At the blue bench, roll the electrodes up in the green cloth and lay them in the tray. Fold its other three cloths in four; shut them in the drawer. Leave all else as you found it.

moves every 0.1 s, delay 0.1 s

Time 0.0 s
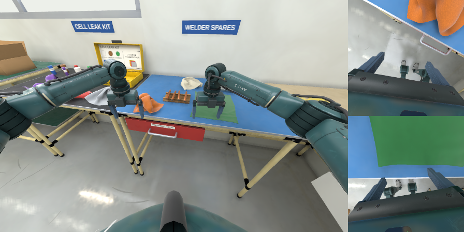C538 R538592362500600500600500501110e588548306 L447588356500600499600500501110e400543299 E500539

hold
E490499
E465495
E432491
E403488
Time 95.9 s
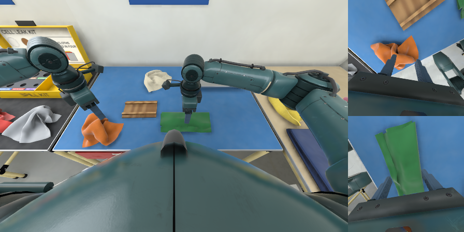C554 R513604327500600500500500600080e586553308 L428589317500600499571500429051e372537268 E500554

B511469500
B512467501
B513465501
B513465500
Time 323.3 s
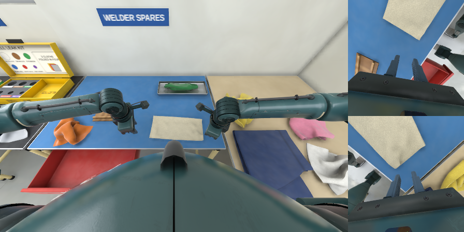C551 R542619321504597523548478585030e611547293 L453615324501599517524516404035e384554285 E500552

R500499506495514506500 L479489510493492495500
R499500505496515505500 L477489512495492494500
R499500506496516504500 L475489513495492494500
R499500507496516503500 L474489513495492494500
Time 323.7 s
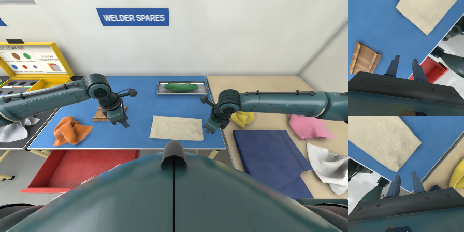C551 R541618324499599515566489574030e612547292 L444610328506599508537505407035e380551281 E500552

R498500507497516503500 L473489513495492494500
R498500506497516503500 L474490512496493495500e493491491
R498500506497515503500 L476491511496494495500
R498500506497516503500e497499503 L481494508497496496500
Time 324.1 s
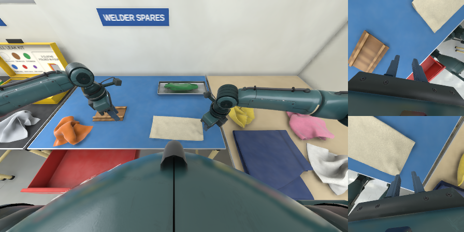C551 R541618327498599511583496556030e610548293 L433605333514599502547495412035e377548276 E500552

R497500506497516503500 L487496505498497498500
R496500507497516503500 L494498503
R496500506496516503500
R497500507496515503500 L500500500500500500500
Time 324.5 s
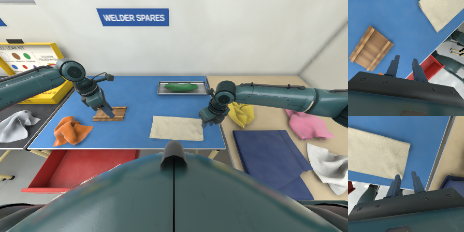C551 R539618329496600507594502535030e609549294 L428604336517598500550491414035e376546274 E500552

R496500507497515503500
R495500506497516503500
R496500506497516503500
R497500506497514503500
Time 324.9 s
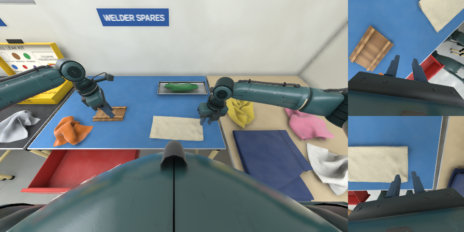C551 R537618332492600503599508509030e607551295 L428604336517598500550491414035e375546274 E500552

R496500505498512503500
R497500504498509502500
R498500503499506501500
hold
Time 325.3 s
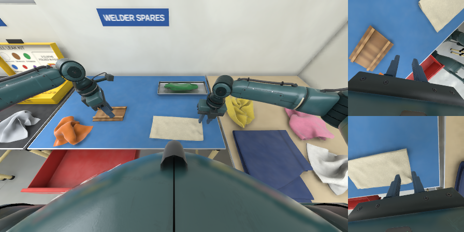C551 R536618334489599501599511495030e606552296 L428604336517598500550491414035e375546274 E500552

R499500500500501500500
R500500500
hold
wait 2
R500503500
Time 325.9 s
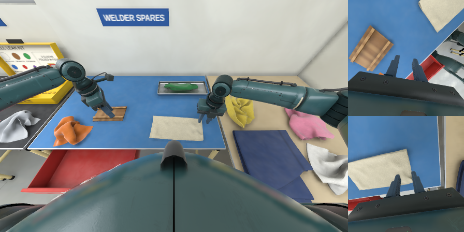C551 R536618334489599501599511494030e606552296 L428604336517598500550491414035e375546274 E500552

R499508499
R499513499
R499515499e498503501
R499517499
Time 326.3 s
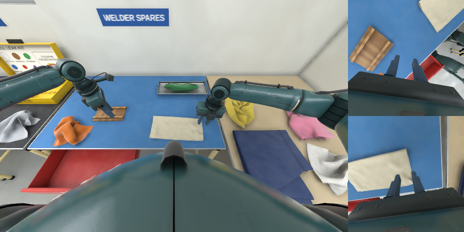C551 R536622334489599501599511494030e605553296 L428604336517598500550491414035e375546274 E500552

R498516499
R498515498
R499513499
R499510500
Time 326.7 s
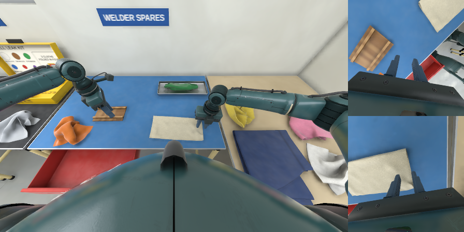C551 R535629334489599501599511494030e604555296 L428604336517598500550491414035e375546274 E500552

R499507499
hold
R500501500
hold
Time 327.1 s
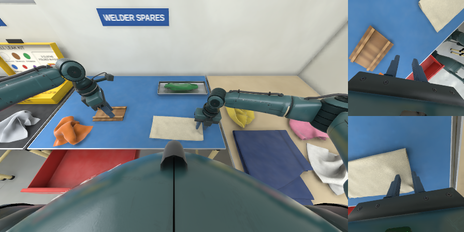C551 R535631333489599501599511494030e604557296 L428604336517598500550491414035e375546274 E500552

hold
R500503500
R500506500
R500508500
R500508500
R500505500
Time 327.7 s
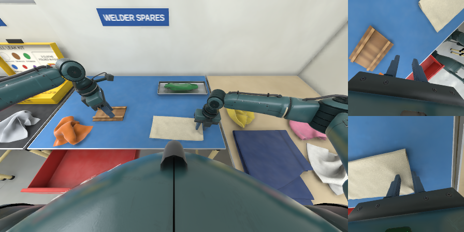C551 R535633333489599501599511494030e603558296 L428604336517598500550491414035e375546274 E500552

hold
hold
hold
R500502500500500500493
hold
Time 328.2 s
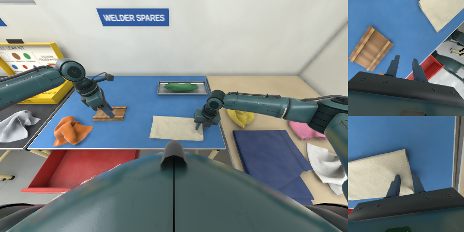C551 R535634334490599501599511494028e603558296 L428604336517598500550491414035e376546274 E500552

R498502500500500501490
R496501500
R496501500500500500491
R496501500500500500491
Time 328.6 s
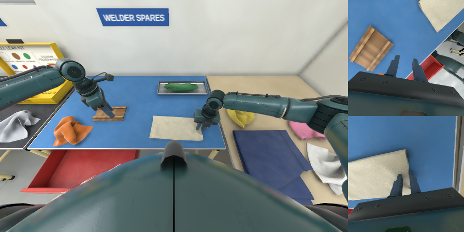C551 R534634334489599501599511494014e603559296 L428604336517598500550491414035e375546274 E500552

R497501499500500500497
R497501499
R496502500
R496502500
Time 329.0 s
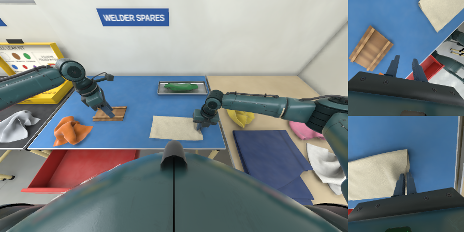C551 R533634334489599502599511494006e602559297 L428604336517598500550491414035e375546274 E500552

hold
R498502500
R498501500
R498499499
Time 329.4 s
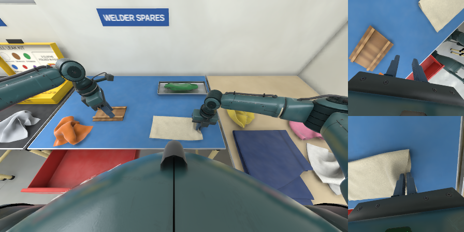C551 R532634334490599502599511494006e601559297 L428604336517598500550492414035e375546274 E500552

R497496499499500499500
R496491500499500497500
R495487501500500496495
R495486500500500496500
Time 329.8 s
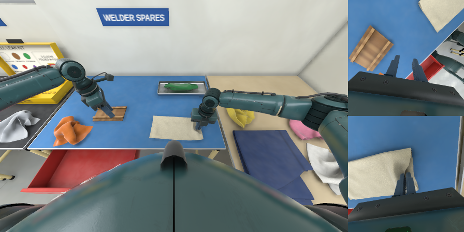C551 R531631334492600501599508493004e600558298 L428604335517598500550491414035e375546274 E500552

R496487500500500497500
R496488500500500497500
R496489501500500497500
R497492500499500497500e494492506
